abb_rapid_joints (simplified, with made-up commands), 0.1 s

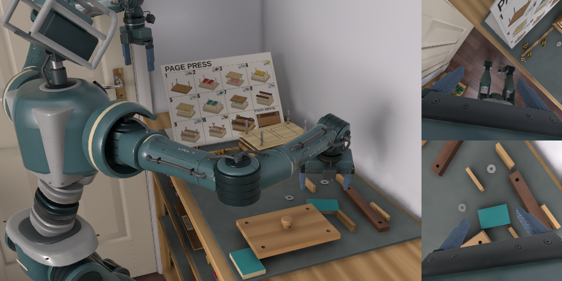R joints 83 88 -81 86 104 -74 -41, 444 -521 84, 31 23 -92, 61 -79 1, 100. L joints 138 36 -106 99 -50 99 -120, 389 150 310, 0 0 -100, 0 -100 0, 110. Torso joints 364. Base. Camera -485 -1026 708, 64 63 -43, 69 -72 -4
T_ROB_R: MoveAbsJ [82.9,88.2,-81.3,86.4,103.8,-73.9,-41.1], v10, fine, tool0;
T_ROB_R: g_MoveTo 99.6;
T_ROB_L: MoveAbsJ [138.2,36.5,-105.6,98.8,-50.5,98.7,-119.9], v10, fine, tool0;
T_ROB_L: g_MoveTo 110.0;
Set_torso [363.9];
Set_base [0.0,0.0,0.0];

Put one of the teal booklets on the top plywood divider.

T_ROB_R: MoveAbsJ [82.1,87.9,-81.7,85.6,104.4,-73.3,-42.0], v80, fine, tool0;
Set_base [-0.1,0.1,0.0];
